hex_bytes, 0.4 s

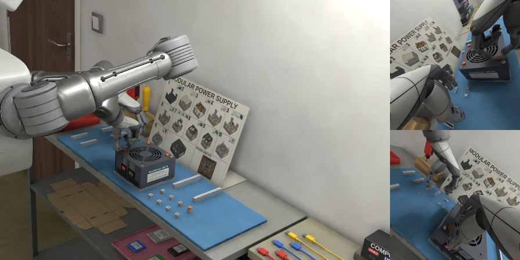R -167 809 1627, 1 100 7, 65 -6 76, 8, tips 17 33 122, 18 69 123, 6 46 79, -11 43 71. L -173 816 1781, 0 100 0, -99 0 15, 62, tips 12 -12 134, 25 -90 135, 6 -90 135, -11 -90 131. Base. Camera 922, 4 41 91, 100 -9 0

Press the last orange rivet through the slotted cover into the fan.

80C802713800800800EA58008008008017EF80180180B80F800800800800800800800800800684800800800800800800800800800800800800800800800
